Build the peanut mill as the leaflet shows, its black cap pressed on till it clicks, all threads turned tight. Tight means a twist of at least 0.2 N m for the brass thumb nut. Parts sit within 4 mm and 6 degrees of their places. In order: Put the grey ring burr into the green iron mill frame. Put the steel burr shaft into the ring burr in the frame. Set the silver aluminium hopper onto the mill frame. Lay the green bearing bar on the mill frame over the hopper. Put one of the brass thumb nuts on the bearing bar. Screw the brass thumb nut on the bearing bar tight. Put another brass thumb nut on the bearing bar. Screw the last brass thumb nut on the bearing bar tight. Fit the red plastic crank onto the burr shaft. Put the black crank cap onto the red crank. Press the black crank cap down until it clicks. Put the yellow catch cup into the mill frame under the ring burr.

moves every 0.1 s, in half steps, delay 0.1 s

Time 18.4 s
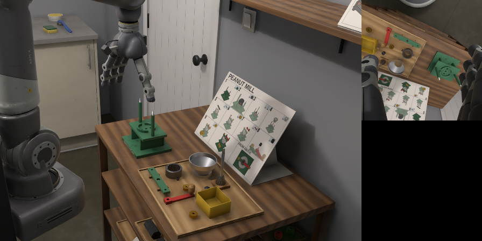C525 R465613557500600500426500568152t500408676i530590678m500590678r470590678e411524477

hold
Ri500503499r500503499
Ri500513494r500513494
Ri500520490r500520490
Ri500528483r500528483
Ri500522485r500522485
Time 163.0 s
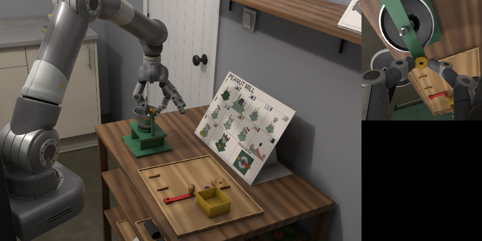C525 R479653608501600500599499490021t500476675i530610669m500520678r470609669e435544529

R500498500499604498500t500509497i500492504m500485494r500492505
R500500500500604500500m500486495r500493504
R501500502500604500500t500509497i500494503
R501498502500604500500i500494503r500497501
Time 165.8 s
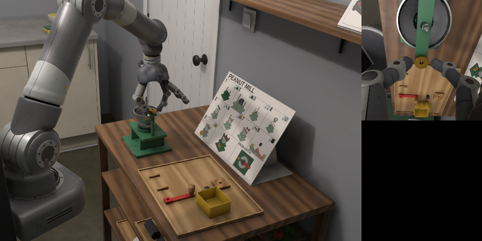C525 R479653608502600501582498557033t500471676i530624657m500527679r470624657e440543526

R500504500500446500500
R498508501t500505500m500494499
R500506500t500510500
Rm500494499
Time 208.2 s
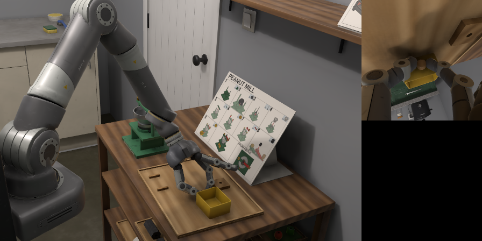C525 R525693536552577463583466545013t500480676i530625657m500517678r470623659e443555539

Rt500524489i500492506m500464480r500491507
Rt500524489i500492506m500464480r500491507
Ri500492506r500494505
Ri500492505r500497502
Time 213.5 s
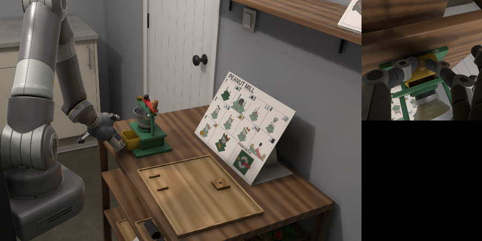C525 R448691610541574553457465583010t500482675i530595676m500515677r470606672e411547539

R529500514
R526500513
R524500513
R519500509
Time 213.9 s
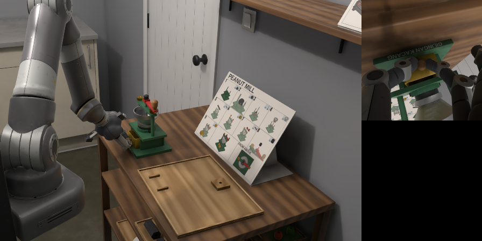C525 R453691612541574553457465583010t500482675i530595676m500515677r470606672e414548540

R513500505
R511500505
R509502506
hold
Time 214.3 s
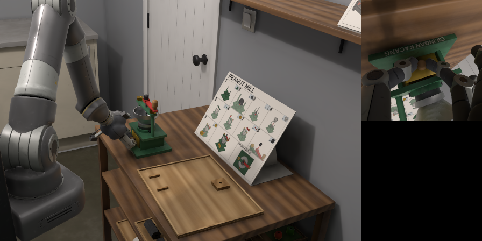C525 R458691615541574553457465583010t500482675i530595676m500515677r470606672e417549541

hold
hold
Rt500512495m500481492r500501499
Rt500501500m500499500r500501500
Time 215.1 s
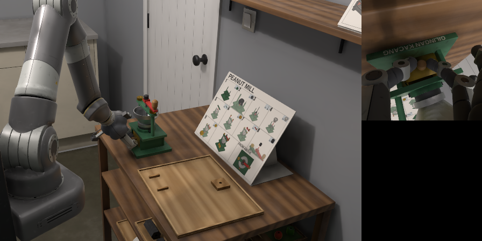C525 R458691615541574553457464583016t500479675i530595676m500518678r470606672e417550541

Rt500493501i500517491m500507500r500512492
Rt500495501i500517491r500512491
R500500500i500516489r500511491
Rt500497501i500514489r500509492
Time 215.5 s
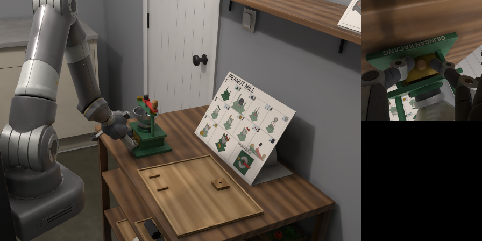C525 R458691615541574553457464583027t500475675i530611668m500525678r470615665e417550541

R495496496t500496501i500511491r500509492
R484490492r500509492
R472476485t500497501i500504497
R460460482t500499500r500505496
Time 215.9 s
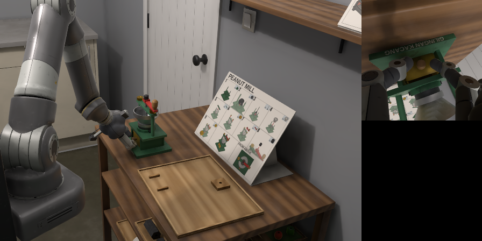C525 R456690614541574553457465583030t500472676i530623658m500525678r470621660e416549540

R461444479t500493500m500508500r500504497e457460449
R469432483r500502498
R475426488
R481426491
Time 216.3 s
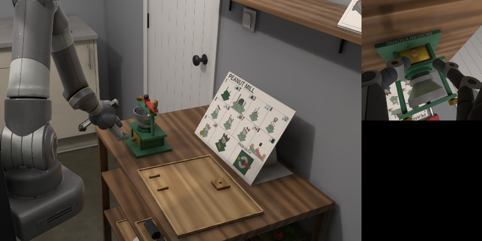C525 R449679610541574554457464583040t500467676i530625657m500530678r470625657e409540529

R485438493r500502498
R489456495
R493474497
hold
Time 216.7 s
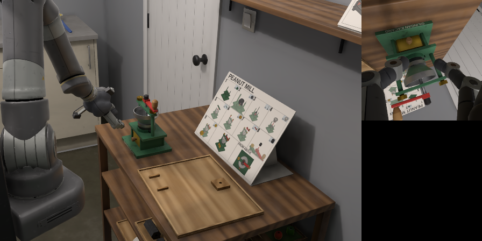C525 R445664608541574553457464583045t500465676i530625657m500533678r470623659e405533516

hold
hold
hold
hold
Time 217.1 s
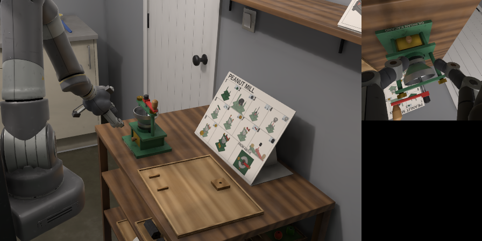C525 R445664608541574553457465583045t500465676i530625657m500533678r470623659e405532515

hold
hold
hold
hold
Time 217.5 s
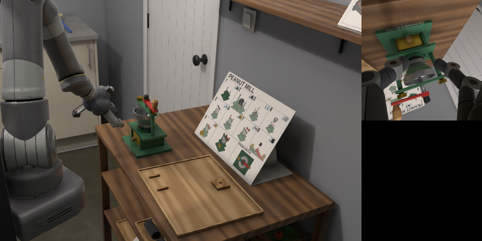C525 R445664608541574553457465583045t500465676i530625657m500533678r470623659e405532515

hold
hold
hold
hold
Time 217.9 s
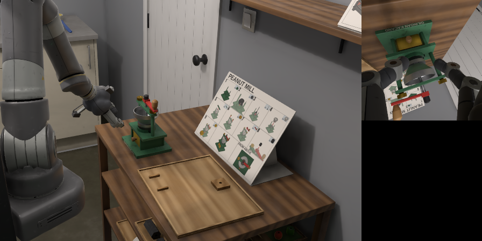C525 R445664608541574553457464583045t500465676i530625657m500533678r470623659e405533515

done
